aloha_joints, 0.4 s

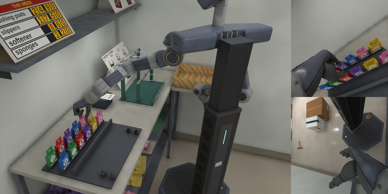R joints -18 -16 -14 89 -15 -109 -73, 147 -228 -22, -10 -90 -43, -49 42 -76, 96, tips 15 -12 123, 21 106 124, 4 106 125, -13 107 122, -28 104 102. L joints 51 66 85 84 -26 -85 -81, 137 710 192, 3 5 -100, -59 -80 -6, 6, tips 15 -31 124, 15 -62 126, 6 -44 74, -10 -41 66, -22 -39 60. Torso joints 672. Base. Camera -966 815 944, 79 -33 -51, -38 -92 1
[0.886, 1.158, 1.478, 1.470, -0.453, -1.485, -1.411, 0.07, 0.015, -0.031, 0.124, 0.015, -0.062, 0.126, 0.006, -0.044, 0.074, -0.010, -0.041, 0.066, -0.022, -0.039, 0.060, -0.315, -0.274, -0.238, 1.561, -0.268, -1.903, -1.277, 1.00, 0.015, -0.012, 0.123, 0.021, 0.106, 0.124, 0.004, 0.106, 0.125, -0.013, 0.107, 0.122, -0.028, 0.104, 0.102, 0.672, 0.000, 0.000, 0.000]

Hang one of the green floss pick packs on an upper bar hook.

[1.210, 1.177, 1.452, 1.119, -0.424, -1.368, -1.456, 0.07, 0.014, -0.031, 0.124, 0.015, -0.062, 0.125, 0.006, -0.043, 0.075, -0.010, -0.041, 0.067, -0.021, -0.039, 0.060, -0.315, -0.275, -0.237, 1.566, -0.269, -1.907, -1.279, 1.00, 0.015, -0.012, 0.123, 0.021, 0.106, 0.124, 0.004, 0.106, 0.125, -0.013, 0.107, 0.122, -0.028, 0.104, 0.102, 0.671, 0.000, 0.000, 0.000]
